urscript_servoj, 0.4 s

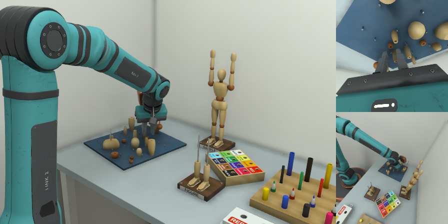R joints -14 2 116 22 48 -58, 662 215 53, 18 33 -93, -87 50 1, 24. Camera -200 -627 577, 71 61 -34, 66 -75 2
servoj([-0.2485, 0.0430, 2.0212, 0.3767, 0.8377, -1.0162])
rq_move(200)

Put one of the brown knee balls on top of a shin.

servoj([-0.2505, 0.0596, 2.0443, 0.3781, 0.7986, -1.0285])
rq_move(186)
